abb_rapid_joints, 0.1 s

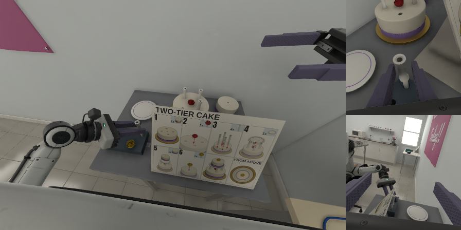R joints 46 49 -10 90 -42 88 -54, 440 -195 436, -5 100 -7, 100 6 4, 128. L joints -16 35 9 134 63 -66 152, 409 192 112, 55 -58 -60, -72 -69 0, 33. Torso joints 384. Base. Camera 146 10 548, 63 8 -77, 13 -99 0
T_ROB_R: MoveAbsJ [45.7,49.1,-10.2,90.4,-41.7,87.9,-54.2], vmax, fine, tool0;
T_ROB_R: g_MoveTo 128.0;
T_ROB_L: MoveAbsJ [-16.4,34.7,9.3,133.6,63.4,-66.3,152.4], vmax, fine, tool0;
T_ROB_L: g_MoveTo 33.0;
Set_torso [384.4];
Set_base [0.0,0.0,0.0];

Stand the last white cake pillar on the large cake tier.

T_ROB_L: MoveAbsJ [-16.4,34.7,9.4,133.6,63.5,-66.3,152.4], vmax, fine, tool0;
T_ROB_L: g_MoveTo 0.0;
Set_base [-0.2,0.0,0.0];
